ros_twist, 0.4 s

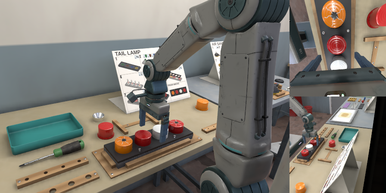R 410 -44 929, 0 -1 -100, 100 0 0, 110. Base. Camera -117 388 1351, 74 -55 -40, -57 -82 6

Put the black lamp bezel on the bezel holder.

twist: {linear: {x: 0.000, y: 0.000, z: -0.063}, angular: {x: 0.00, y: 0.00, z: 0.00}}
gripper: {position: 0.110}
cmd_vel: {linear: {x: 0.000, y: 0.000}, angular: {z: 0.000}}
